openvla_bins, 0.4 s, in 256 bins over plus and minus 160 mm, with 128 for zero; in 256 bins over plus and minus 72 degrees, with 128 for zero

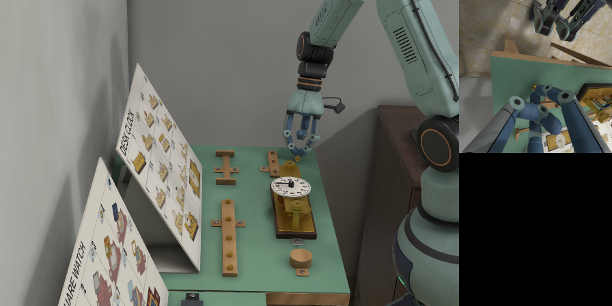R 171 -7 1881, -14 98 14, -25 10 -96, 12, tips 0 26 97, 7 3 146, -7 3 146. Base. Camera 1687, 4 -89 -46

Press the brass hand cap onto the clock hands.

125 126 116 128 128 128 19 128 129 129 128 128 128 128 128 128 128 128 128
